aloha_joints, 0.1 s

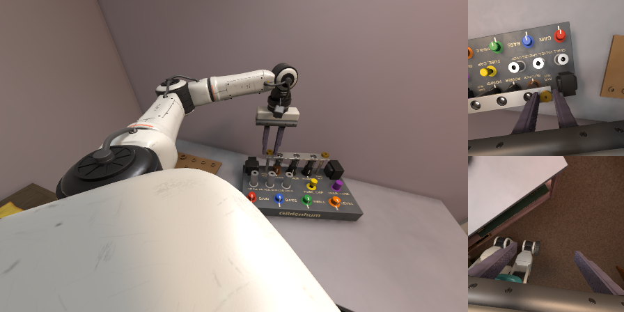R joints 109 63 -77 123 -65 110 -114, 330 -260 1092, 0 0 -100, 0 -100 0, 128. L joints 89 70 -80 94 -90 98 81, 452 426 971, 0 0 -100, -84 54 0, 31. Torso joints 361. Base. Head 62 40. Camera 110 75 1340, 36 68 -64, 88 -47 0
[1.545, 1.230, -1.398, 1.645, -1.569, 1.719, 1.411, 0.24, 1.902, 1.095, -1.336, 2.149, -1.133, 1.917, -1.992, 1.00, 0.361, 0.000, 0.000, 0.000, 1.082, 0.697]

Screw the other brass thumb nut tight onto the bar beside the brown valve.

[1.594, 1.231, -1.454, 1.644, -1.554, 1.707, 1.882, 0.24, 1.906, 1.093, -1.334, 2.145, -1.130, 1.920, -1.991, 1.00, 0.359, 0.000, 0.000, 0.000, 1.081, 0.697]
